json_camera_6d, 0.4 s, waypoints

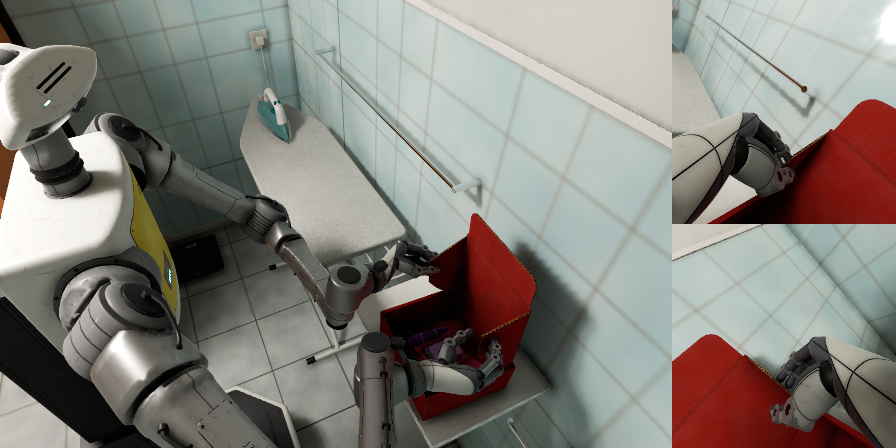R 283 228 833, 62 -47 63, 78 40 -48, 32, tips 15 27 134, 25 74 135, 7 75 135, -12 75 131. L 228 98 973, 95 26 15, -8 70 -71, 2, tips 17 -43 133, 25 -63 135, 6 -61 135, -11 -57 131. Base. Camera 999, -6 -71 -70
{"right": {"position": [0.283, 0.228, 0.833], "rotation": [0.032, -0.786, -0.617, 0.781, 0.405, -0.475], "gripper": 0.032, "thumb": [0.015, 0.027, 0.134], "index": [0.025, 0.074, 0.135], "middle": [0.007, 0.075, 0.135], "ring": [-0.012, 0.075, 0.131]}, "left": {"position": [0.228, 0.098, 0.973], "rotation": [0.292, -0.661, -0.691, -0.083, 0.702, -0.707], "gripper": 0.002, "thumb": [0.017, -0.043, 0.133], "index": [0.025, -0.063, 0.135], "middle": [0.006, -0.061, 0.135], "ring": [-0.011, -0.057, 0.131]}, "base": [0.000, 0.000, 0.000]}

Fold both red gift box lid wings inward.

{"right": {"position": [0.269, 0.241, 0.839], "rotation": [0.031, -0.786, -0.618, 0.782, 0.404, -0.475], "gripper": 0.031, "thumb": [0.014, 0.027, 0.134], "index": [0.024, 0.074, 0.135], "middle": [0.007, 0.074, 0.135], "ring": [-0.012, 0.075, 0.131]}, "left": {"position": [0.215, 0.111, 0.978], "rotation": [0.294, -0.660, -0.691, -0.086, 0.702, -0.707], "gripper": 0.000, "thumb": [0.017, -0.049, 0.131], "index": [0.024, -0.057, 0.133], "middle": [0.006, -0.059, 0.134], "ring": [-0.011, -0.057, 0.131]}, "base": [0.000, 0.000, 0.000]}
